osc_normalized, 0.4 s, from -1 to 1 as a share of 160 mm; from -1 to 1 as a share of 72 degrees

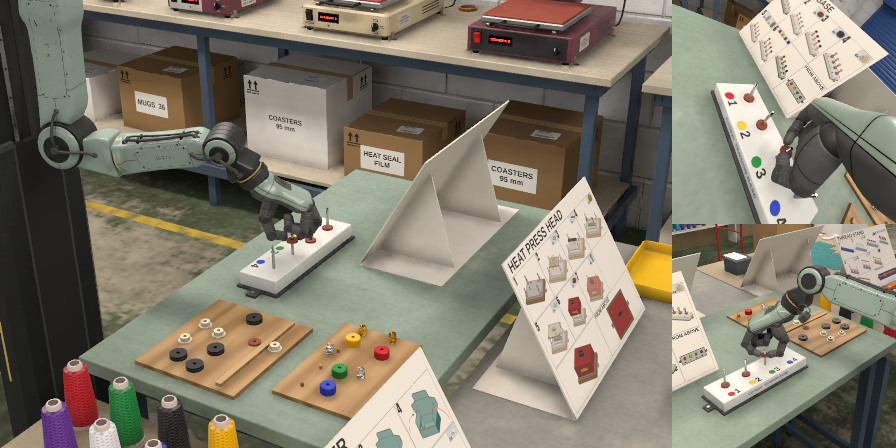R 460 199 65, 0 0 -100, 77 64 0, 6, tips 23 39 128, 24 75 131, 8 53 81, -14 50 71. Base. Camera 1587 -1248 988, -52 74 -43, 82 57 -2

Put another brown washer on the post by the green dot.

[-0.002, -0.001, -0.171, 0.000, 0.000, 0.000, 0.92, -0.002, -0.010, 0.000, 0.000, 0.006, 0.000, 0.000, 0.001, 0.022, 0.000, -0.007, 0.019, 0.000, 0.000, 0.000]
